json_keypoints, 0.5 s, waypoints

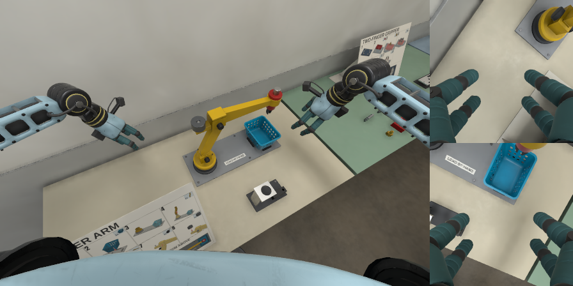R 541 -280 287, 21 19 -96, 84 -53 8, 73, tips 18 -45 131, 19 45 131, -19 45 131, -19 -45 131. L 455 310 247, 13 -25 -96, -39 -90 18, 52, tips 19 34 130, 19 -34 131, -19 -34 131, -19 34 131. Base. Head 3 57. Camera 125 4 764, 54 3 -84, 5 -100 0
{"right": {"points": [516.6, -302.7, 401.8, 502.0, -255.5, 283.0, 580.5, -305.1, 290.1], "thumb": [18.2, -44.5, 130.8], "index": [18.6, 44.8, 131.0], "middle": [-18.6, 44.6, 130.9], "ring": [-18.6, -44.7, 130.8]}, "left": {"points": [439.6, 339.9, 361.8, 441.4, 278.1, 252.9, 469.5, 342.7, 240.2], "thumb": [19.0, 33.8, 130.4], "index": [18.6, -34.0, 130.8], "middle": [-18.6, -34.3, 130.9], "ring": [-18.6, 33.9, 130.7]}, "base": [0.0, 0.0, 0.000], "head": [0.053, 0.994]}

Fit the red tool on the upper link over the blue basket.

{"right": {"points": [446.9, -316.7, 373.2, 428.7, -277.8, 251.9, 508.8, -324.6, 260.6], "thumb": [18.3, -44.6, 130.6], "index": [18.6, 44.5, 130.7], "middle": [-18.6, 45.0, 130.6], "ring": [-18.6, -45.2, 130.4]}, "left": {"points": [415.4, 393.2, 346.5, 428.3, 348.8, 230.1, 451.6, 416.6, 228.9], "thumb": [19.0, 33.7, 130.4], "index": [18.6, -34.2, 130.8], "middle": [-18.6, -34.4, 131.0], "ring": [-18.6, 34.6, 130.7]}, "base": [0.1, -0.1, 0.000]}
